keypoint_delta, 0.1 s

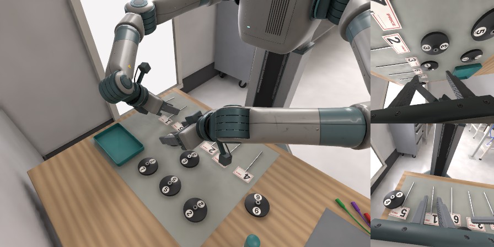R -66 496 593, 50 72 49, 70 0 -71, 26. L -51 475 456, -54 64 55, -72 0 -70, 82. Camera 524, -3 69 72, 100 4 0

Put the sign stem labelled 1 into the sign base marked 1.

R501507501498500501499500501
